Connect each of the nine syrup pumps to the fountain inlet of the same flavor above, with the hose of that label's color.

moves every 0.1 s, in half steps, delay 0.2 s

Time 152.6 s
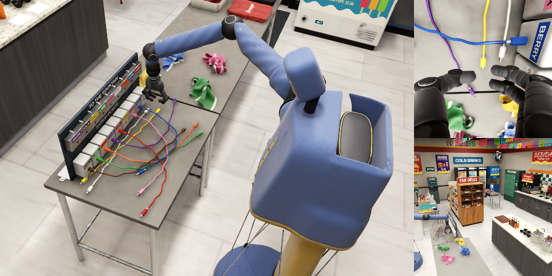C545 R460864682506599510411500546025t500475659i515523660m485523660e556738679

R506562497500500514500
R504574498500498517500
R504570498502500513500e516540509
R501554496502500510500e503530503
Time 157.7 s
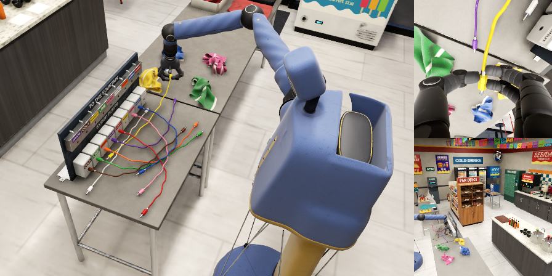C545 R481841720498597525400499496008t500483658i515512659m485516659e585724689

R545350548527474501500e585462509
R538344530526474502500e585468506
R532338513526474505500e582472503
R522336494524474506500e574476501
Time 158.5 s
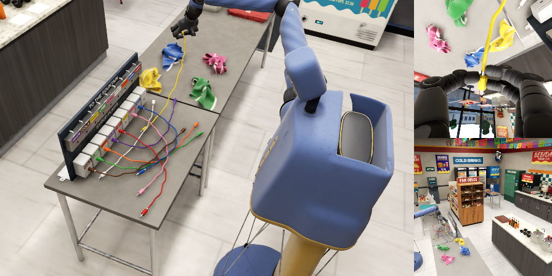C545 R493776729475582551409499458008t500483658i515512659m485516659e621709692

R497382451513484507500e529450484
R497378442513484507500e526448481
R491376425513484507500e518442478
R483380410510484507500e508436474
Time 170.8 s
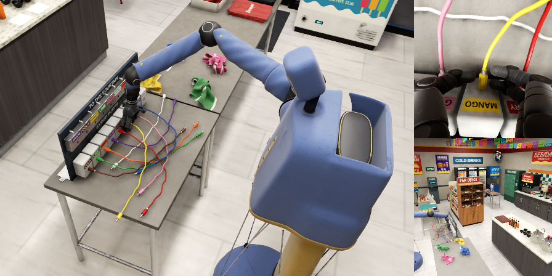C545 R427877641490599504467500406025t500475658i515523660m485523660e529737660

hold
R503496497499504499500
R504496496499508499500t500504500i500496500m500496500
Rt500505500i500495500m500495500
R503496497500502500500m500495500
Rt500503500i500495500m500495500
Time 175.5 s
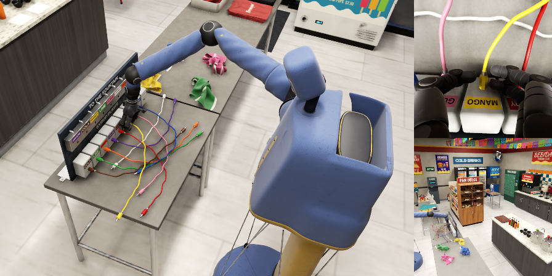C545 R428872641491600504463500407025t500476659i515523660m485523660e530735660

R574458515495514487500
R589476531498522496500
R587486557500532500500e574502556
R574492579500540500500e569506549
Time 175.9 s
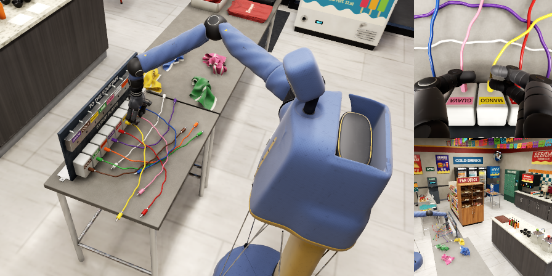C545 R443865644499600501453500412025t500475659i515523660m485523660e540730667

R552496593501546501500e561514541
R537498604503548503500e553516534
R530498608504550504500e542516526
R530498608506550503500e539518523
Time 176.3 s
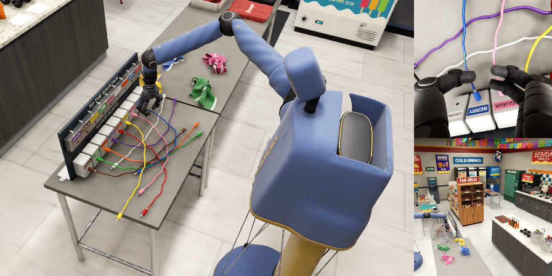C545 R455864664498600502427500431025t500475659i515523660m485523660e555731677

R530498608506550503500e530518518
R530496608506550503500
R531496609507548501500
R531496607507548501500
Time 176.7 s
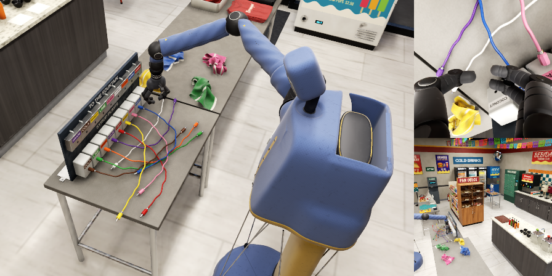C545 R461864689497600506407500463025t500475659i515523660m485523660e563734682

R527498597507546501500e503516503
R524498588507542501500e497516500
R517496566506530500500e496514499
R514496543503520500500e490510496
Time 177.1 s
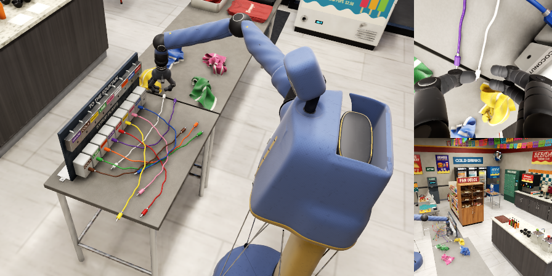C545 R467864711500599510400500497025t500475659i515523660m485523660e567737684

R506494520503510500500e490510496
Re490508496
hold
hold
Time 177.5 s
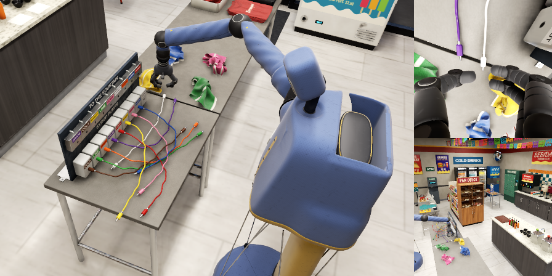C545 R468865717501599512400500506025t500475659i515523660m485523660e567738684

hold
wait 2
R498496496
hold
R501496496
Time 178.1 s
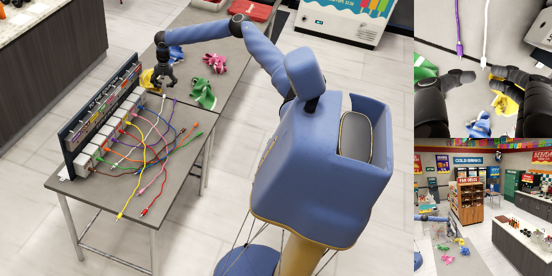C545 R468864717501599512400500506025t500475659i515523660m485523660e566737684

hold
hold
R501520499499500501500
R501546499496500502500
R503570497494500500500
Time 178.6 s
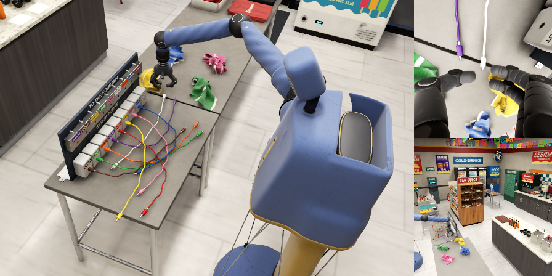C545 R468865717501599512400500506025t500475659i515523660m485523660e566738684

R501578496494500500500
R503572497496500502500e474546489
R504556498
R503536497
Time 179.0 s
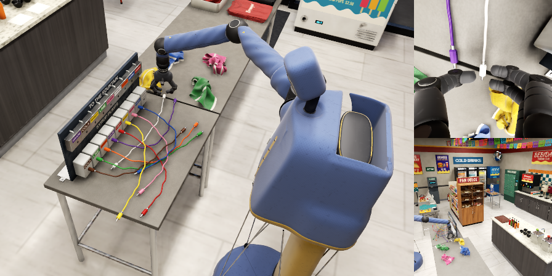C545 R468881717501600508400501506025t500475659i515523660m485523660e562748682

R501522496
R500508497
hold
hold
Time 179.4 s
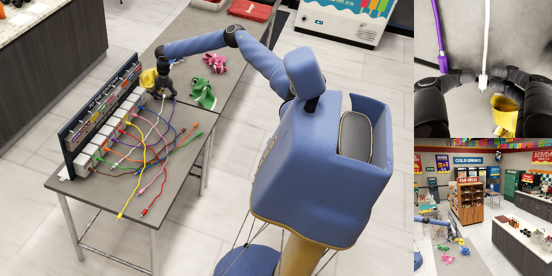C545 R468889717500600507400500506025t500475659i515523660m485523660e561751682

Ri500501501
Rt500504500i500497501m500496500
Rt500505500i500496501m500495500
Rt500505500i500496501m500495500
Rt500504500i500496501m500495500
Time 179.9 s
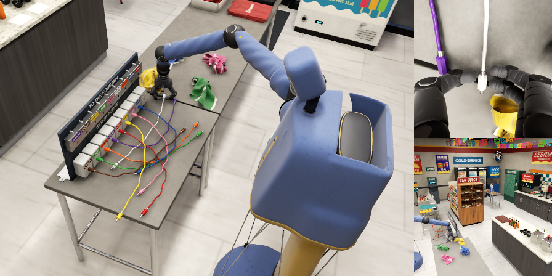C545 R468889717500600507400500506019t500478659i515520659m485520660e561751682

Ri500496501m500495500
Rt500498500i500496501m500500499
Ri500496501m500501500
Ri500496501
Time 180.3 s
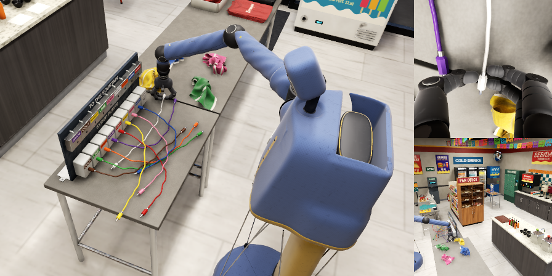C545 R468889717500600507400500506013t500480659i515515660m485517661e561751682

Ri500496501
Rt500502500i500500501m500499500
Rt500511495i500495497m500492496
Rt500520489i500487492m500484492
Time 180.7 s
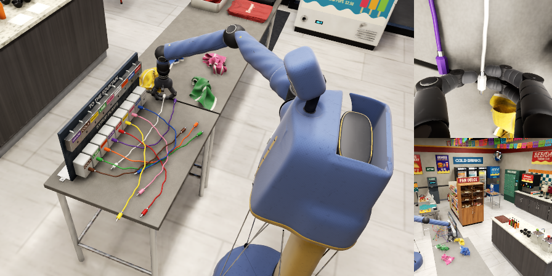C545 R468889717500600507400500506013t500479659i515511660m485518660e561751682

Rt500525483i500481488m500479488
Rt500524484
Rt500522486i500482490m500481489
Rt500519489i500484492m500483491
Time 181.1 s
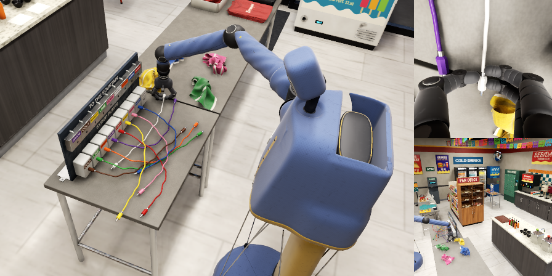C545 R468889717500600507400500506008t500483657i515511659m485516659e561751682

Rt500517490i500486493m500485492
R503496500t500519488i500484492m500483491
R507488504497500500500t500522486i500482490m500481490
R514478511t500519488i500484491m500483491
R520462519500502500500t500517490i500486492m500484492
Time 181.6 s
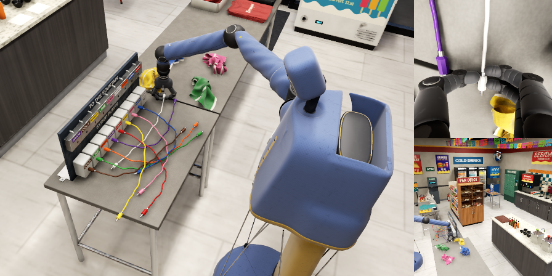C545 R468889717500600507400500506008t500483658i515511659m485516660e562751682

R526448528
R532432536503502500500
R538418541507500498500
R542400545510496498500e537448513
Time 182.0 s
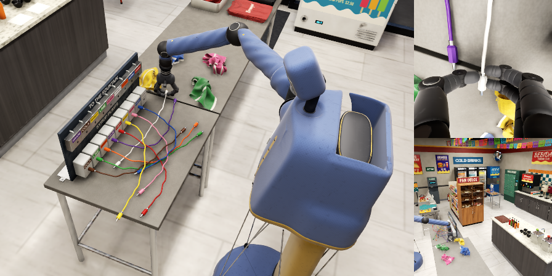C545 R473881723500600507400500507008t500483658i515511659m485516660e568746685

R545384545513492498500t500519489i500485492
R544370541518490498500t500521487i500483490m500481490
R543364536523486499500t500523485i500481489m500479489e557440513
R537362524524480498500t500524484i500480488m500478488e563442510
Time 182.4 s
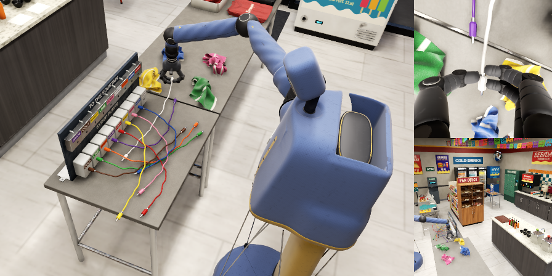C545 R481859733500599515400499503008t500483658i515511659m485516660e582733689

R533358512525476499500e564448508
R527354501524474501500e568454507
R525352494524474501500e568458504
R521352487524476504500e567464502
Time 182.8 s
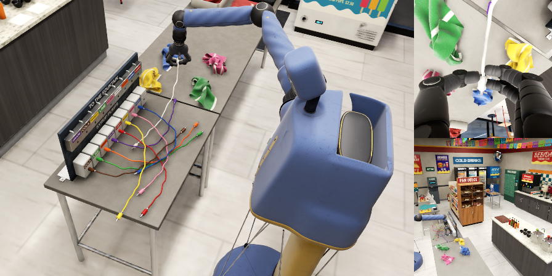C545 R489829738495595532401499487008t500483658i515511659m485516660e599721692

R518356478521476504500e562472501
R512354470521476504500e554474498
R509356464520478505500e547478497
R506368462517482505500e538484497
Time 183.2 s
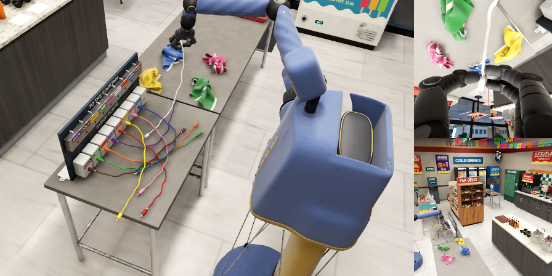C545 R493798736484588545405499469007t500483658i515511659m485516660e615714692

R503382462514484505500e530476495
R500388462513484504500e527460489
R500386456511484505500e525452485
R499382449511484505500e526450484
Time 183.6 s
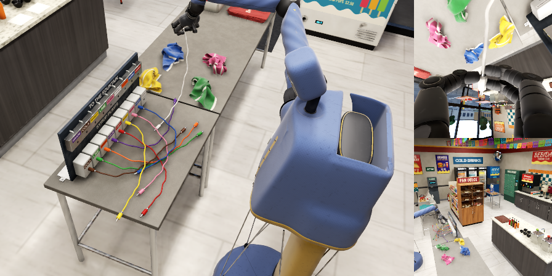C545 R494771729473581553410500456007t500483658i515511659m485516660e623707691

R497378439513484507500t500523485i500481489m500479488e524446481
R492378429513484507500t500520487i500483490m500482490e521444478
R488386417510484507500t500519489i500484492m500483491e512444476
R480398407509486505500t500521487i500482490m500481490e502442474
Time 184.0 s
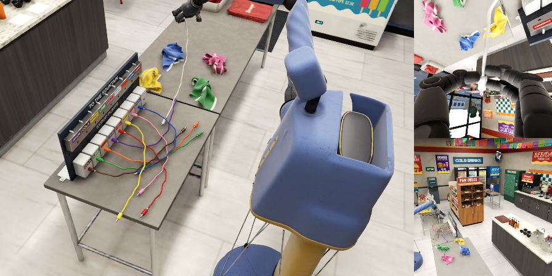C545 R493746718463574556417500445008t500483658i515511659m485516660e629695687

R476416395504486504500t500523484i500480488m500479488e491440472
R471434385503488503500t500524483i500479487m500478487e481440471
R467450375501490501500e468438467
R462466368500492500500e455436463
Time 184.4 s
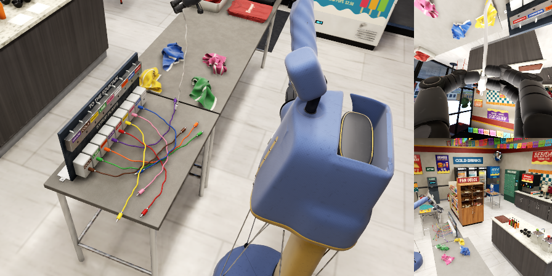C545 R488726697454569555423500436008t500483658i515511660m485516660e627680680

R459480363499492499500e445436459
R456490360497494497500e436436454
R455496358496494499500e429440450
R455498356494494497500e425444446
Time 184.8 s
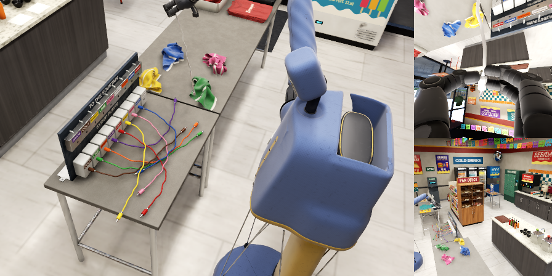C545 R480720669451569554427501432007t500483658i515511660m485516660e614663669

R456500357e421448441
R456502357496496496500e418452436
R455502356496494496500e417456433
R455500356494494497500e417460430
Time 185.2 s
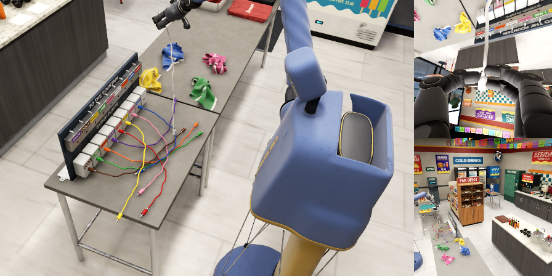C545 R470720639451571551429500430007t500483658i515511660m485516660e597649654

R455500358494494497500e419464426
R456502360496494496500e420468422
R458500361e421474420
R459500365496496499500e430476417
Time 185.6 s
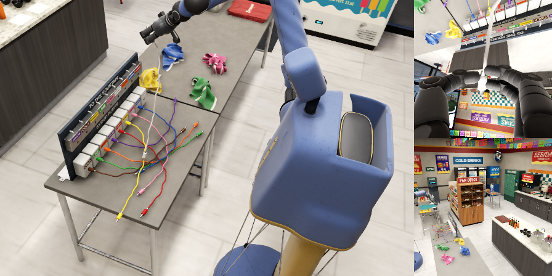C545 R460721608451573547431501427007t500483658i515511660m485516660e579640635

R463500379496496499500e460460402
R470498398497496497500e488446390
R478496416497496497500e489462413
R483496434e480486451
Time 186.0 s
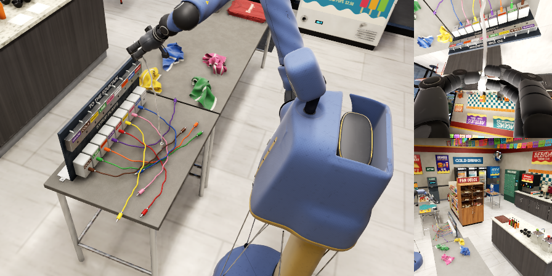C545 R451722581451575545433501426007t500483658i515511660m485516660e569630611

R486500457497498500500e478500477
R488500472497498500500t500522486i500482489m500480489e484502488
R497500483t500519488i500484491m500483491
Rt500518489i500485492m500484492
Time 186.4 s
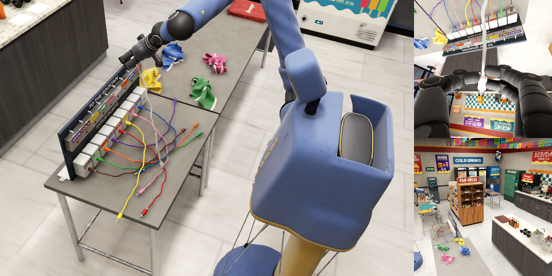C545 R447722569451576543434500425007t500483658i515511660m485516660e566628602

R504496493500498500500
hold
hold
hold
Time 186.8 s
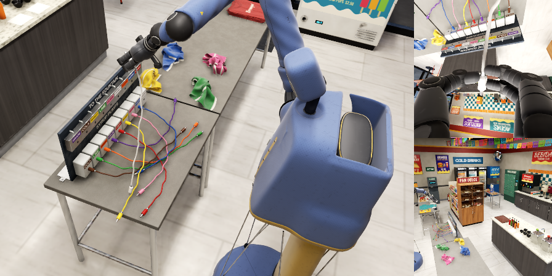C545 R447722567451576542435500424008t500483658i515511660m485516661e565628602

hold
hold
R503496497
hold
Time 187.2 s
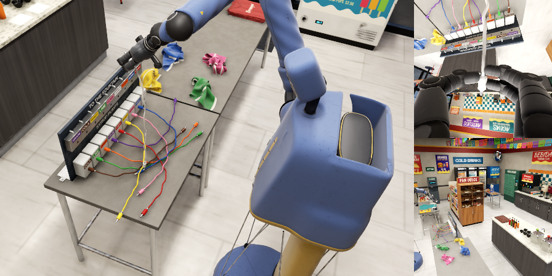C545 R447722567451577542435500424008t500483658i515511660m485516661e565628602

R503498497
hold
hold
hold
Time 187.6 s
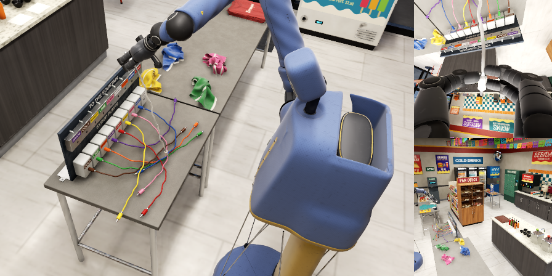C545 R447722567451576542435500424008t500483658i515511660m485516661e565628602

R501520496
R503546497
R501570499e465524511
R503582503e462526514
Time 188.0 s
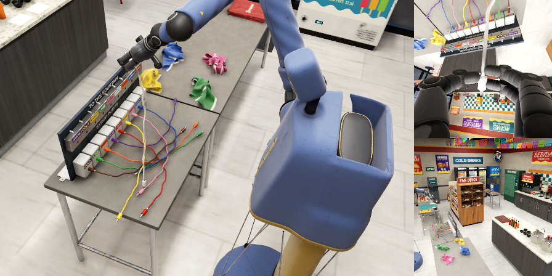C545 R447726567451576542435500424008t500483658i515511660m485516661e563629603

R508586518499498499500e468532531
R514576541497496497500t500519488i500484490m500482490e485536557
R522562576496492496500t500522486i500482489m500480489e511540590
R530552605494490495500e536546619
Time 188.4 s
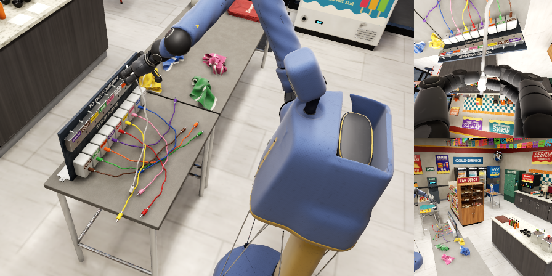C545 R448744571451577541435500424008t500483658i515511660m485516661e557635609

R533550619494490492500e548554630
R529554618494490492500t500519489i500484491m500483491e552562626
R523556613493488490500t500519488i500484490m500482490e551566617
R522562608493490487500t500522486i500482489m500480489e550570610
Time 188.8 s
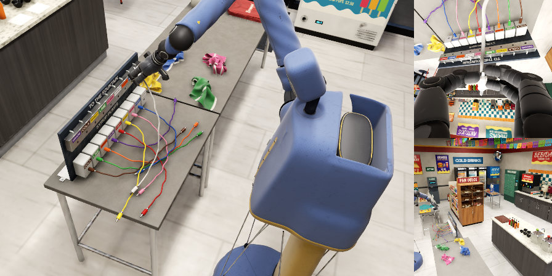C545 R453756594452581535441500419008t500483658i515511660m485516661e567646635

R519568606493490487500t500524484i500480488m500479488e544576602
R517576604493490487500t500525483i500479487m500478487e539578592
R514578601493492487500e533576581
R511584599491492486500t500522485i500481488m500479488e525574567
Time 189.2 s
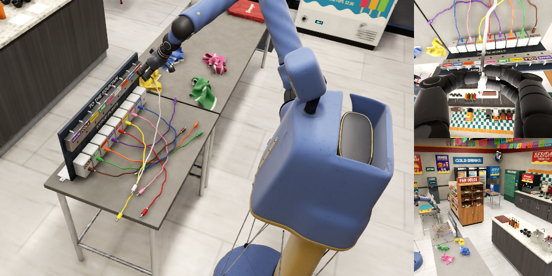C545 R457771618457586526448500415007t500483658i515511660m485516660e577660656

R508588593492492485500t500524483i500479487m500477487
R507592589492492485500
R507596586492494485500e498566542
R508598582492494485500e492562534
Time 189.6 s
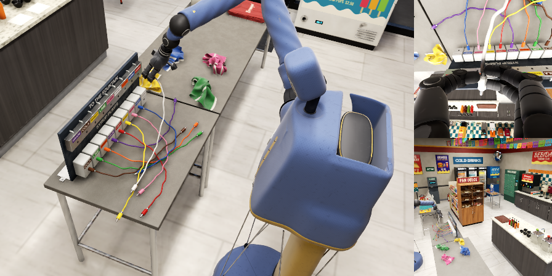C545 R459791639466592518453500412007t500483658i515511660m485516660e580675669

R511602579494494486500e488562530
R512604575494494489500e484562526
R513606570495494490500e479562522
R515610563495494490500e474566519
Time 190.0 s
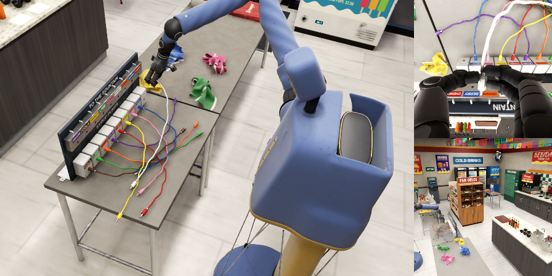C545 R461814658476596511457500410007t500483658i515511660m485516661e578688675

R516614559497494492500e471568516
R516614556497494492500e472566515
R517614552497494492500e471570514
R516616550498496493500e463574510
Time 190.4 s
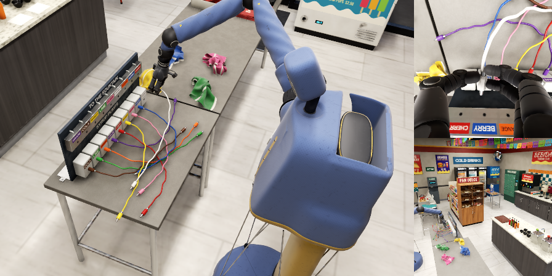C545 R464839672483598507462500408007t500483658i515511660m485516661e572701678

R503614549500496494500
R484606546498496496500
R460584537e446592496
R446560528e458600498
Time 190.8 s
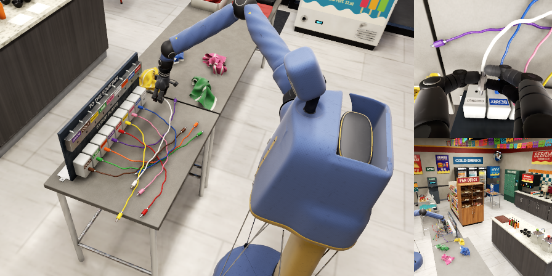C545 R465865684489599504465500406007t500483658i515511660m485516661e563716679

R448534520501500501500e467584497
R461512512e474562495
R476498505i500480487m500478487e484538496
Rt500521486i500482489m500481489e491520497
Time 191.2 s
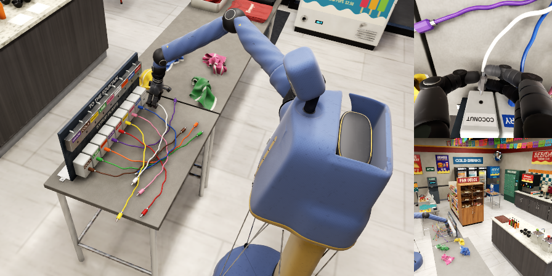C545 R455878690490599503466500406007t500483658i515511660m485516661e556732678

Rt500518489i500484491m500483491
hold
hold
hold
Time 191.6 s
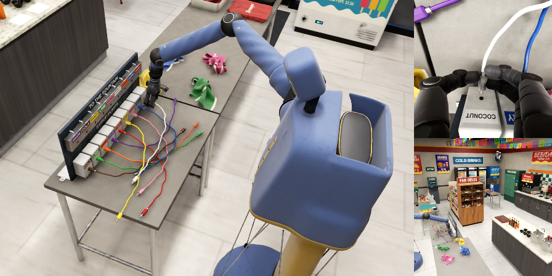C545 R453878691489599504466500406008t500483659i515511660m485516661e556733678

R499494499500498500500
R497492497e491518497
R493492499501498499500e491524497
R493496502e486528495
R492496500e490522496
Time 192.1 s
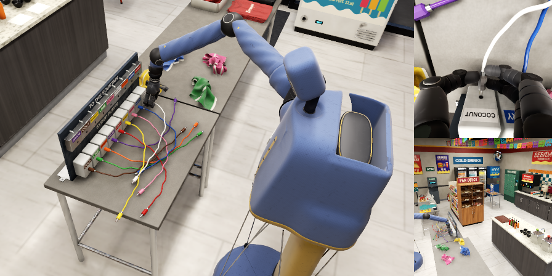C545 R452877691490599504466500406008t500483659i515511660m485516661e556735678

R494496500e490520496
R493494502500500500500t500520487i500483490m500482490e491524497
R490494502t500522486i500481489m500480489e491526497
R490496502t500524483i500480487m500478487e489518495
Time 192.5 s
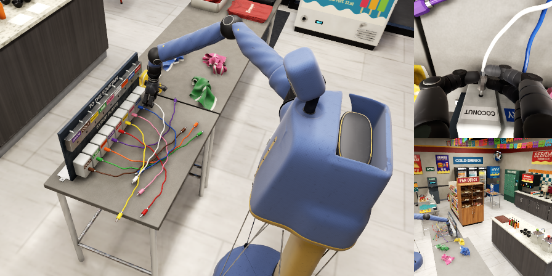C545 R451877691490599504467501406008t500483659i515511660m485516661e556738679

Rt500525482i500479486m500477486
Rt500525483
hold
hold
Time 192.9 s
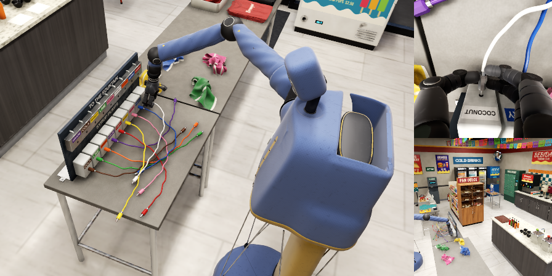C545 R451877691490599504467501406007t500483658i515511660m485516661e556739679

hold
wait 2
R496494499
R500494497
R506494497
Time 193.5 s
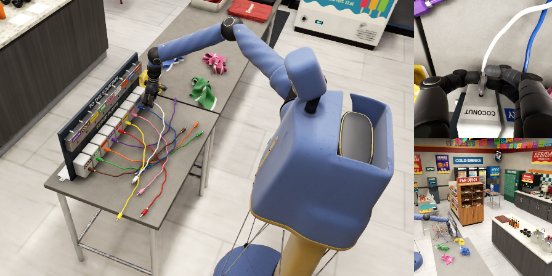C545 R451877691490599504467501406007t500483658i515511660m485516661e556739679

R508494494
R510496493
Rt500522485i500481488m500480488
Rt500519488i500484491m500482491
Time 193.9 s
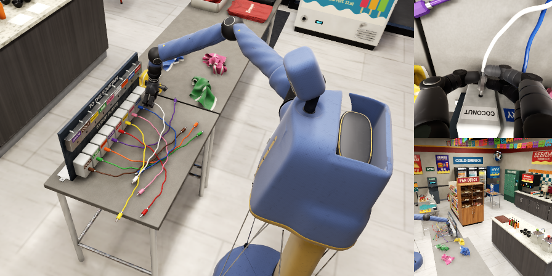C545 R452877691490599504467501406007t500483658i515511660m485516661e557739680

Rt500518489m500483491
R501496499
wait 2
R501494499
hold
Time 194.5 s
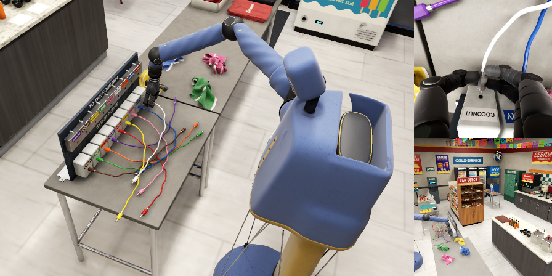C545 R452877691490599504467500406008t500483659i515511660m485516661e558739680

hold
hold
R499494499497500497500
R496492499497500494500e479516491
R494494500e483526492
